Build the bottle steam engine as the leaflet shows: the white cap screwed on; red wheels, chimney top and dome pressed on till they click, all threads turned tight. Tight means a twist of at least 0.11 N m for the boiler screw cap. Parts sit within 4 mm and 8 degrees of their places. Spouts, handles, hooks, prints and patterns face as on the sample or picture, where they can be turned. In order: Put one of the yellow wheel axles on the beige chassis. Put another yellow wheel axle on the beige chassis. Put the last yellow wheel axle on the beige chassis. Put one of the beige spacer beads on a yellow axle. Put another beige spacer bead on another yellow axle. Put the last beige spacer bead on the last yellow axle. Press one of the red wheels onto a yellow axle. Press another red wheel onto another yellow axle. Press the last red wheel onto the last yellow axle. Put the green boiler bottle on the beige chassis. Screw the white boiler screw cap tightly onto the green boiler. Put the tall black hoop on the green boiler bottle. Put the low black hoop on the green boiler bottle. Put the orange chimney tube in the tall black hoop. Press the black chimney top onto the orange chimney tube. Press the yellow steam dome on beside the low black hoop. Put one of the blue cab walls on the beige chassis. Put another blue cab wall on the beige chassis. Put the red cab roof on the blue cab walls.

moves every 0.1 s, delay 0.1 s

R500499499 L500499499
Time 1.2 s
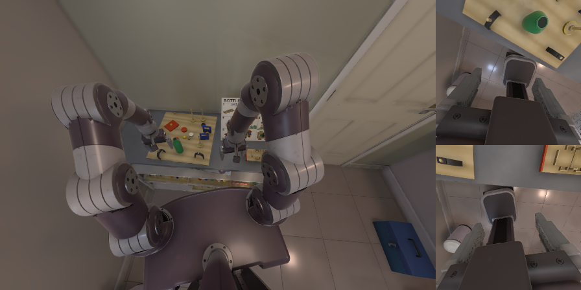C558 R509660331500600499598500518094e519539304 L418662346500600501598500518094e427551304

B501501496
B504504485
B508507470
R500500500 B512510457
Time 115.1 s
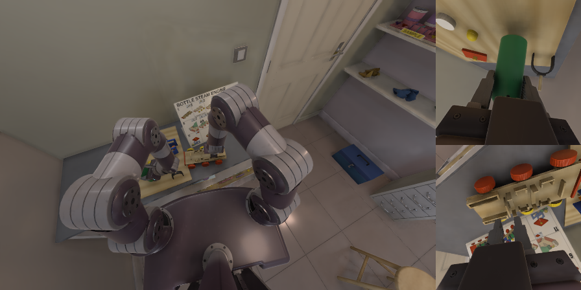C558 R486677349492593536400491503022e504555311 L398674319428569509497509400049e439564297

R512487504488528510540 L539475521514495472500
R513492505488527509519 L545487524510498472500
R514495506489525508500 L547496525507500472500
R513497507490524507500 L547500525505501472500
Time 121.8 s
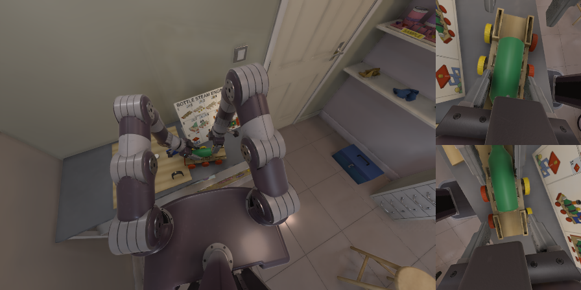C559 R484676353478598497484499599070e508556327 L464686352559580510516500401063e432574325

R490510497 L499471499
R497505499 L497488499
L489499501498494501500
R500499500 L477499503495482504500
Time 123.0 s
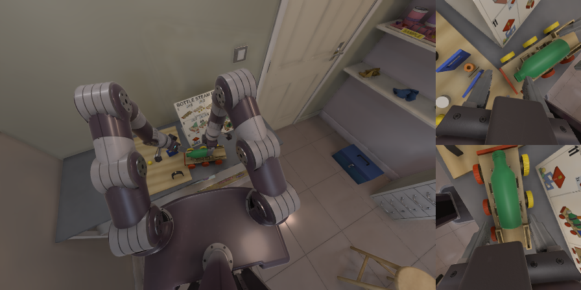C559 R478680352479598497484499599070e503559327 L438675355529591531586489449057e425558314

L473499501495467503500
L473500500495467502500
L473500500495466501500
L473499500496466501500
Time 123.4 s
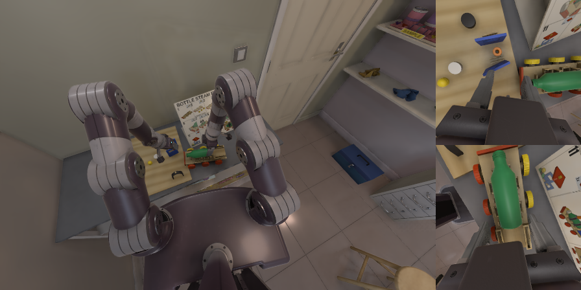C559 R478680352479598497484499599070e503559328 L425676355511594533599489499051e425557313

L476499500497469501500
L480499500497474501500
L482499500498477501500
Re500501501 L482500500498476500500e499506496
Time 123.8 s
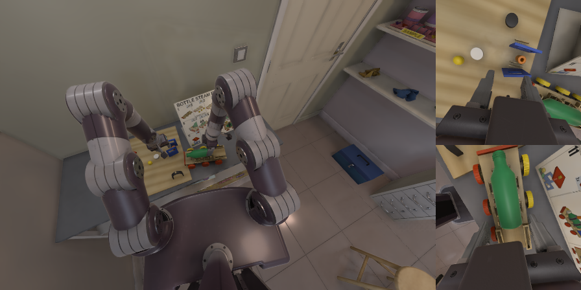C559 R478680352479598497484499599070e503559327 L415676355496596529589490544051e424557313

L479501499498471500500
L477503497497467500500
L475505498497466499500
L477509499497466498500
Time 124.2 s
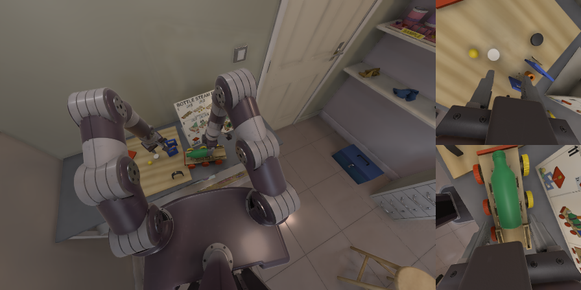C558 R478680352479598497484499599070e503559328 L405677355486597521562492578051e423561312

L480514498497467498500
L483520497496467497500
L488524497496467496500
L493525497497470496500
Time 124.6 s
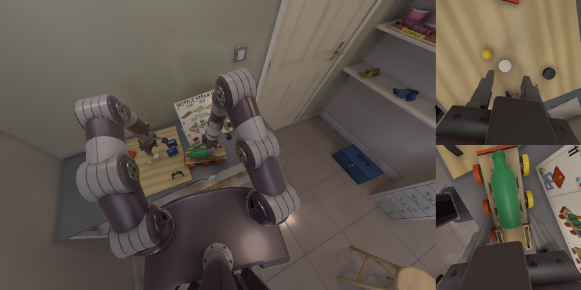C559 R478680352479598497484499599070e503559327 L396684355483598507515495599051e418569315

R501499499 L498522497498476497500
L501515498498485498500
L501506499499494499500
L501501499
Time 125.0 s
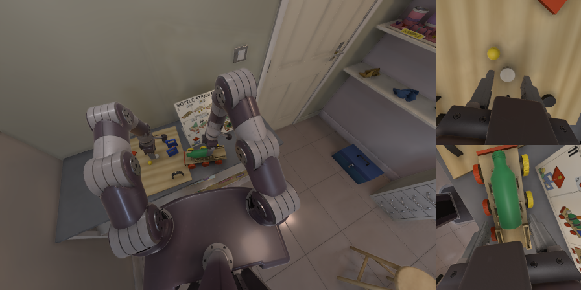C559 R478680352479598497484499599070e503559327 L394694354488599497477500597051e415579320

L501499499
hold
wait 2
L501498499
hold
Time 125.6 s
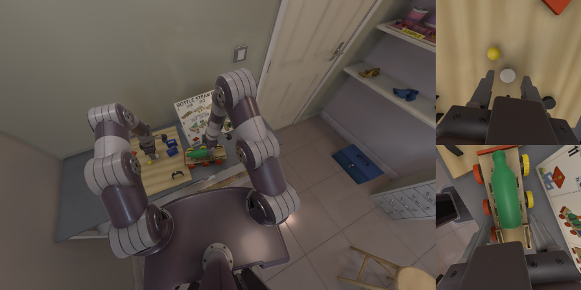C559 R478680352479598497484499599070e503559327 L394694354488599497477500597051e414579320

hold
L501499499
hold
R500500499 L501500499
R497507499 L501507499
R493516499499500499500 L501516499500499500500
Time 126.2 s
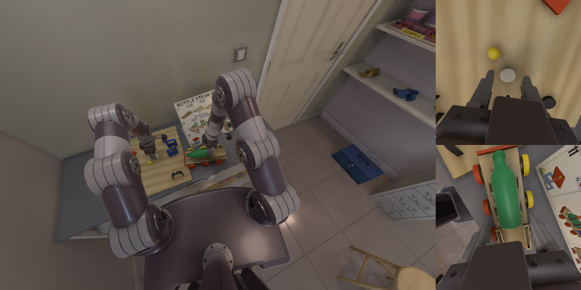C559 R478680352479598497484499599070e503559327 L394694354488599497478500597051e415579320

R492520499 L501519499
R493520499 L501517499501500500494
R495519499500499500500 L501510499
R497516498 L501502499500500500494
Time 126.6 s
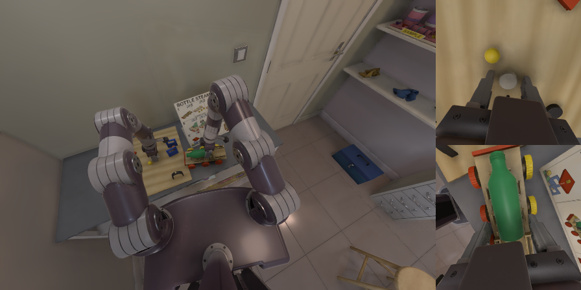C559 R474689352480598496484501599070e498568331 L395702354488599497477500597045e414586322

R499509498
L501498499500500500494
hold
R501499500500501500494 L500499500500500500494
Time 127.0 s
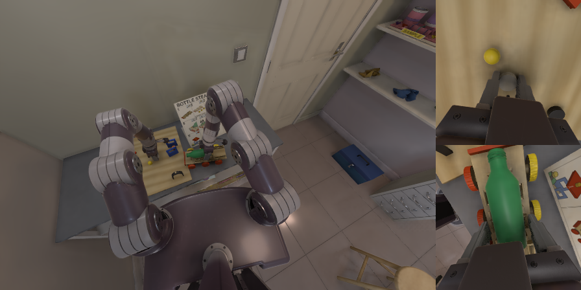C559 R473693352480598496483501599070e497571332 L395702354489599497477500597033e414586322

hold
R501500499500500500494
L501499499
R501499499500500500494 L501499499501500501494
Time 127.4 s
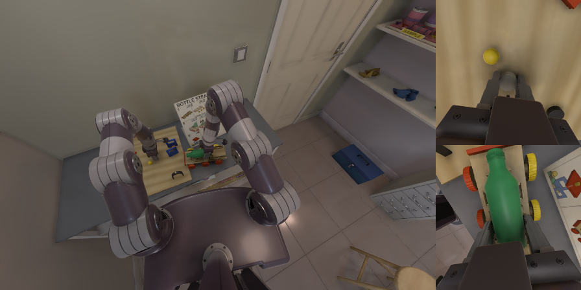C559 R473693352480598496484501599058e497571332 L395702354489599497477500597031e414586322

hold
R501499499500500500494 L501499499500500500500
hold
hold
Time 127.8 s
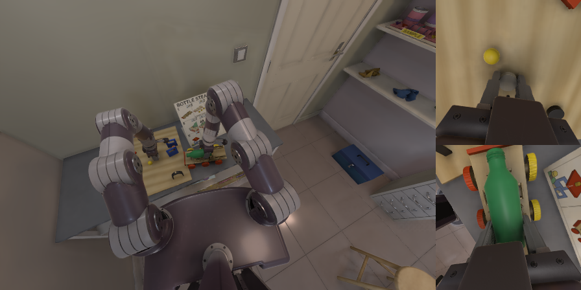C559 R473693352480598496484501599049e497571332 L395702354488599498477500597031e414586322

hold
R501499499501500500494
hold
hold
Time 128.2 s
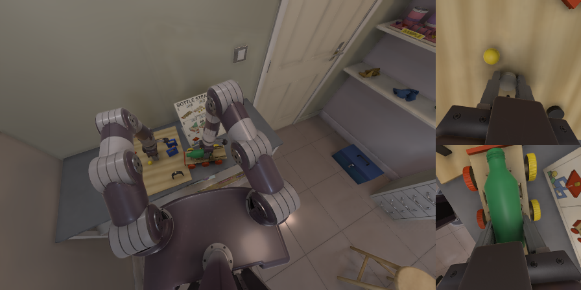C559 R473693352480598496484501599049e497571332 L395702354488599497477500597031e414586322

hold
Re501501501 Le498499504
hold
Re501501501 Le498498506
hold
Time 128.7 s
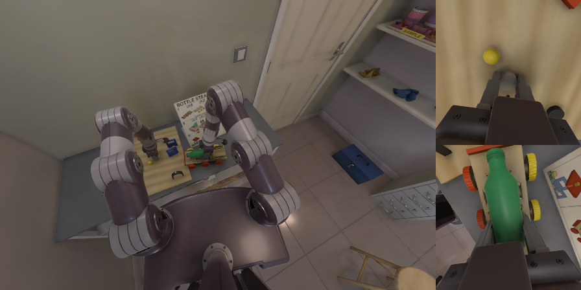C559 R473693352480598496484501599049e497571332 L395702354488599497477500597031e414585323

hold
L501488500502501501500
L502474501506503502500
Re500501500 L506462502514507502500e503460487
